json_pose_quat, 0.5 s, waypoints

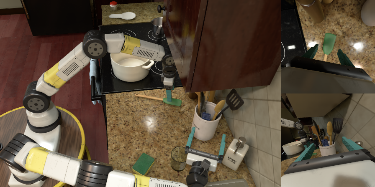R 845 -127 216, 40 92 8, 91 -40 7, 110. L 752 252 68, 12 0 -99, -29 -96 -3, 78. Camera 542 -727 1091, 3 69 -72, 100 -5 0
{"right": {"position": [0.845, -0.127, 0.216], "rotation": [0.380, -0.553, -0.394, -0.628], "gripper": 0.110}, "left": {"position": [0.752, 0.252, 0.068], "rotation": [0.008, -0.988, 0.145, -0.058], "gripper": 0.078}}

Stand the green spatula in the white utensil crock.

{"right": {"rotation": [0.380, -0.550, -0.393, -0.631]}, "left": {"position": [0.761, 0.248, 0.062], "rotation": [0.000, -0.990, 0.144, -0.001]}}
